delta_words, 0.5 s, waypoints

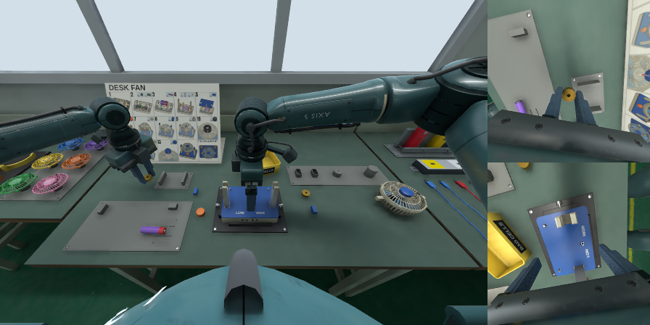R 18 351 286, 1 100 0, -1 0 -100, 110. L -303 371 350, 0 100 0, 41 0 91, 24. Base. Head 0 42. Camera 447, 0 67 74, 100 0 0

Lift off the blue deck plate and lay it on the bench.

R left 1 down 10 tipaway 0 L left 55 down 32 away 5 cw 10 close 9 B500500500 E500500
